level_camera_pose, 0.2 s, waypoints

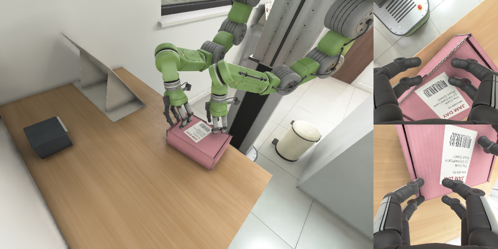R 31 501 492, 26 94 -22, 73 -34 -59, 31, tips 19 -28 149, 18 19 147, -18 19 147, -18 -31 150. L 188 537 520, 15 99 -4, 15 -6 -99, 46, tips 18 31 131, 18 -31 131, -18 -31 131, -18 31 131. Base. Camera 619, 8 72 69, 99 -11 0
R508625373526594478573466441031t500500500i500500500m500500500r500500500 L547634380515599496515494401046t500500500i500500500m500500500r500500500 B500500500

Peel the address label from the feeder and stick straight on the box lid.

R507625378526595480586468461025t499507498i500501500m500501500r500509497 Lm500501500r500499500
